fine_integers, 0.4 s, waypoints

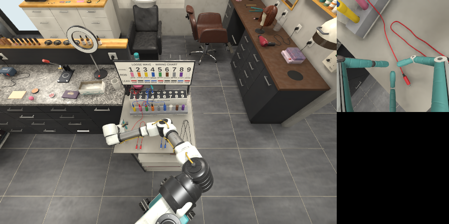R 644 -143 921, 20 -37 -91, -79 48 -38, 24, tips 0 -18 167, 16 9 168, -16 9 168. Base. Head -42 57. Camera 29 -52 2045, 40 -35 -85, -66 -75 0
64374,-14268,92072,-14416,27043,-6840,2393,0,-1846,16748,1570,926,16774,-1613,888,16767,0,0,0,-7245,10032

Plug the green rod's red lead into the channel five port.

62117,-10376,87346,-14784,27673,-680,2475,0,-1878,16773,1560,927,16782,-1636,895,16779,-5,-9,-2,-7230,10035
